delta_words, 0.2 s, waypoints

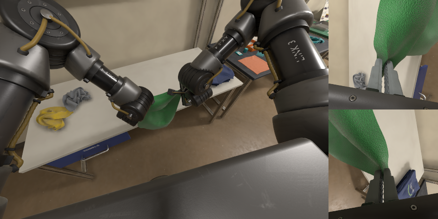R 87 458 439, -17 69 70, -17 -72 67, 4. L -154 490 378, -18 69 70, 17 73 -67, 6. Base. Head -14 54. Camera 1604, 0 81 58, 100 0 0

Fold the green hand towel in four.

R right 5 down 48 near 4 tipnear 2 close 4 L right 4 down 56 near 4 tipnear 3 close 2 B500500499 E496499
